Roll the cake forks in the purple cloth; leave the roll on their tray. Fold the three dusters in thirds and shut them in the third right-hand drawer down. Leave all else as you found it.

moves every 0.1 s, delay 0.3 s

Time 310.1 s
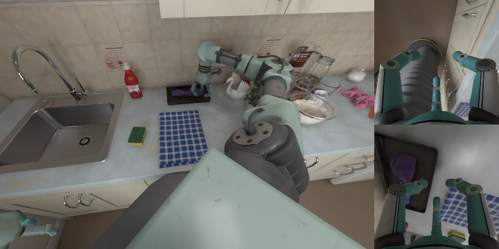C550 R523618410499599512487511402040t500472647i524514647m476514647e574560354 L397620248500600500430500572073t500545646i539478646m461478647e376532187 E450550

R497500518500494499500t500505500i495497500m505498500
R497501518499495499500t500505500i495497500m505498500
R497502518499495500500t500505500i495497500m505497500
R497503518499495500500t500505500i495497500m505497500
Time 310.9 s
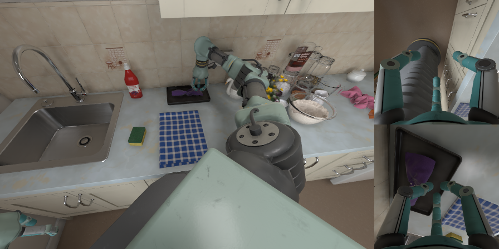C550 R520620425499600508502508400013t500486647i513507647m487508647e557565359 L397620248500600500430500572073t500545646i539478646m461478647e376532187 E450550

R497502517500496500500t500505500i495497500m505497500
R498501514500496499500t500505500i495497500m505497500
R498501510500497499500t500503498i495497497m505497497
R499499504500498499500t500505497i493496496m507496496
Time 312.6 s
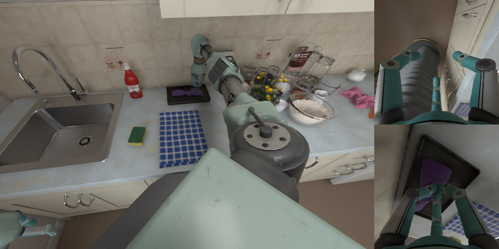C550 R519622435499600507510507401000t500493647i507504648m494504647e537562362 L397620248500600500430500572073t500545646i539478646m461478647e376532187 E450550

R500499496t500502498i495498497m504497497
R499500494499500500500t500494499i503502499m496502499
R499502493t500485499i512507499m488507499
R498502492498500500500t500483500i514509500m486508500
R498503492t500488500i512507500
R498503492498500500500
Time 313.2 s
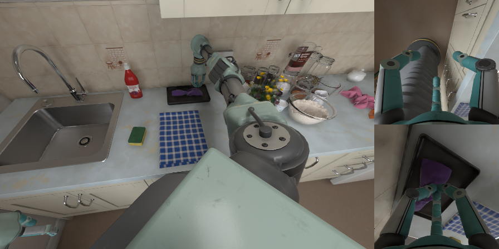C550 R519623434500600506510506401007t500487646i509506647m490506646e537563362 L397620248500600500430500572073t500545646i539478646m461478647e376532187 E450550

R499503491498500500500t500499500
R499502491498500500500i501500500
R499502491498500500500
R498502492
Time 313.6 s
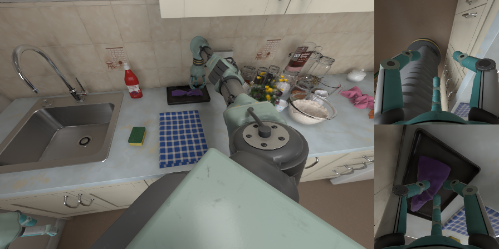C550 R518625432499600504510504401033t500475647i521512647m479512647e537564362 L397620248500600500430500572073t500545646i539478646m461478647e376532187 E450550

R498503492498500500500
R498503492
R499502493
R499500494499500500500
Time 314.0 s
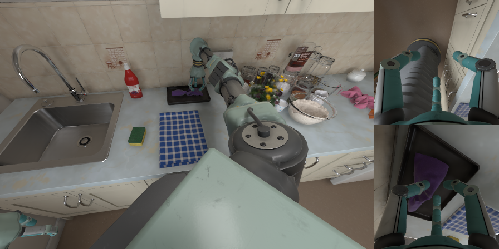C550 R517626431499600502510502401033t500475647i521512647m479512647e538565361 L397620248500600500430500572073t500545646i539478646m461478647e376532187 E450550

hold
R500498497
hold
hold
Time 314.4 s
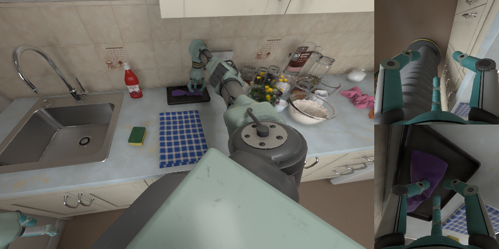C550 R517627429500600500510500401033t500475647i521512647m479512647e538566361 L397620248500600500430500572073t500545646i539478646m461478647e376532187 E450550

hold
Rt500490501
Rt500486503
Rt500486502
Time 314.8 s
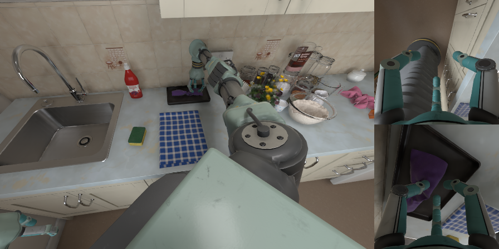C550 R517627429500600500510500401033t500475647i521512647m479512647e537565361 L397620248500600500430500572073t500545646i539478646m461478647e376532187 E450550

Rt500486501
Rt500486501
Rt500486500
Rt500486499
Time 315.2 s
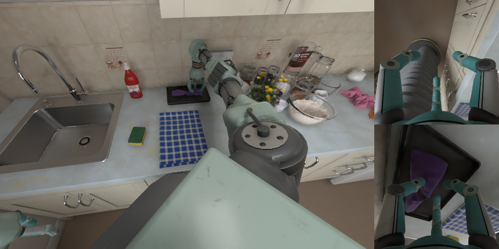C550 R517627429500600500510500401044t500459649i521512647m479512647e537565361 L397620248500600500430500572073t500545646i539478646m461478647e376532187 E450550

Rt500488499
hold
Rt500495500
Rt500496500
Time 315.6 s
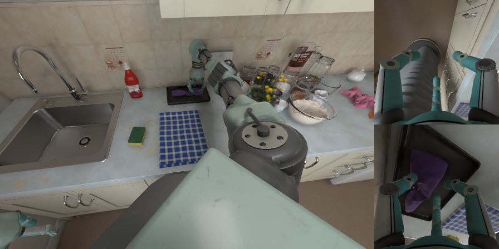C550 R517627429500600500510500401055t500441649i521512647m479512647e537565361 L397620248500600500430500572073t500545646i539478646m461478647e376532187 E450550

Rt500496500
Rt500496500
Rt500496500
R501499497t500496500
R501501496t500496500
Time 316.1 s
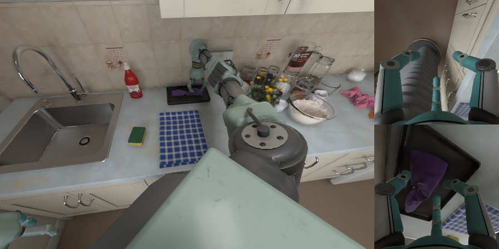C550 R517627429500600500510500401061t500433649i521512647m479512647e537565361 L397620248500600500430500572073t500545646i539478646m461478647e376532187 E450550

R500504496t500496500
R500505496t500496500
R500505497t500496500
R500505497t500495499
R501505497t500495499
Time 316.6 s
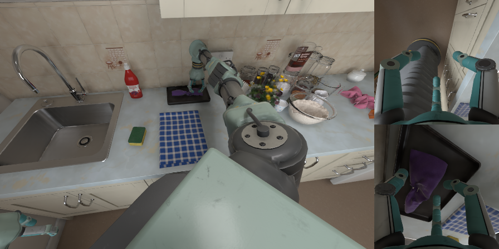C550 R517629429500600500510500401064t500428649i521512647m479512647e537566361 L397620248500600500430500572073t500545646i539478646m461478647e376532187 E450550

R501505497t500495499
R501504497t500495499
R500504497t500495499
R500504496t500495498
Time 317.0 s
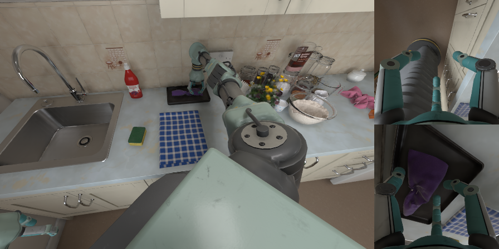C550 R517631429500600500510500401068t500422648i521512647m479512647e536567361 L397620248500600500430500572073t500545646i539478646m461478647e376532187 E450550

R500505496t500494498
R500505496t500495498
R500505497
R500505497
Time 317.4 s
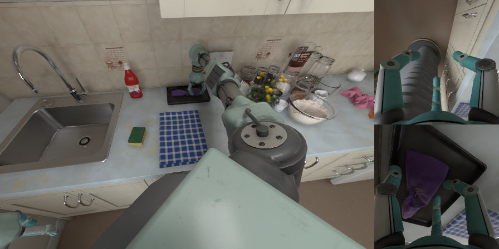C550 R517634429500600500510500401073t500416646i521512647m479512647e535568361 L397620248500600500430500572073t500545646i539478646m461478647e376532187 E450550

R501504497
R501503497
hold
R500499496
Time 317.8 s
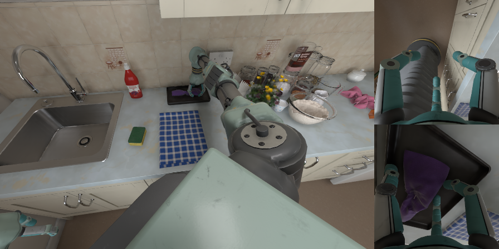C550 R517636429500600500510500401075t500412645i521512647m479512647e533568361 L397620248500600500430500572073t500545646i539478646m461478647e376532187 E450550

hold
hold
hold
Rt500499499
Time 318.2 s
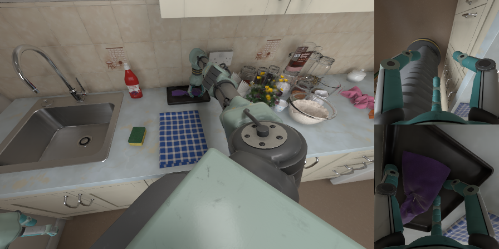C550 R517637429500600500510500401075t500412645i521512647m479512647e533568361 L397620248500600500430500572073t500545646i539478646m461478647e376532187 E450550

Rt500509503
Rt500517506
Rt500517506
Rt500517505
Rt500517503
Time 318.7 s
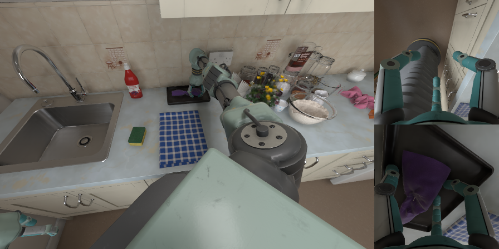C550 R517637429500600500510500401068t500423649i521512647m479512647e533568361 L397620248500600500430500572073t500545646i539478646m461478647e376532187 E450550

Rt500518503
Rt500518502
Rt500518501
Rt500518500
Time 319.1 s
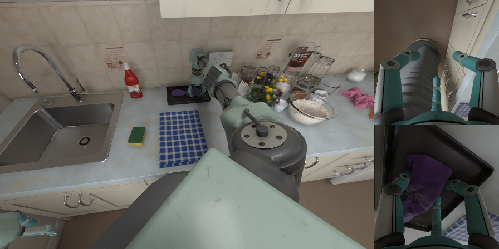C550 R517637430500600500510500401056t500441653i521512647m479512647e533568361 L397620248500600500430500572073t500545646i539478646m461478647e376532187 E450550

Rt500519499
Rt500519498
Rt500518497
Rt500513497
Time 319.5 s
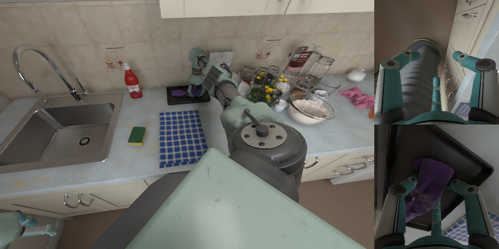C550 R517637430499600501510501401044t500459653i521512647m479512647e533568361 L397620248500600500430500572073t500545646i539478646m461478647e376532187 E450550

Rt500505497
Rt500497497
Rt500497497
Rt500503497i501500500m499501499
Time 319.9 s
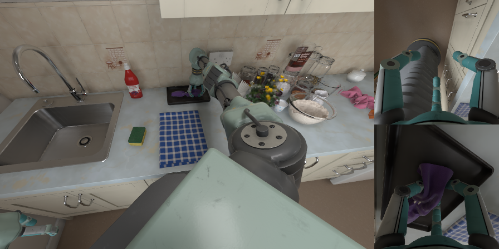C550 R517637430500600500510500401035t500472650i521512647m479512647e533568361 L397620248500600500430500572073t500545646i539478646m461478647e376532187 E450550

R500497496t500497498i508505500m491505499
R500496497t500490499i513507500m487507500
R500495497
R500494497t500494500
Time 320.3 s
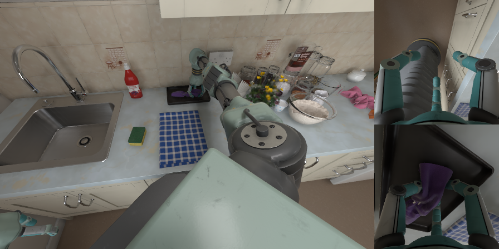C550 R517637429500600500510500401039t500471647i523513647m477513646e533568361 L397620248500600500430500572073t500545646i539478646m461478647e376532187 E450550

hold
hold
hold
hold
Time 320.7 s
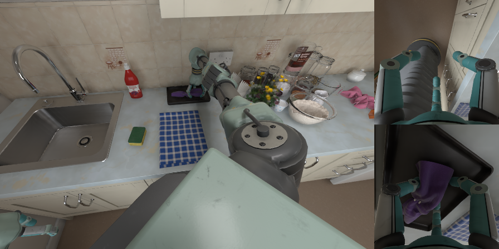C550 R517636430500600500510500401062t500461647i534519647m466519647e532567361 L397620248500600500430500572073t500545646i539478646m461478647e376532187 E450550

hold
R501495496
R501492497
R501487497
R500484498
R500482498
R501481499501500500500
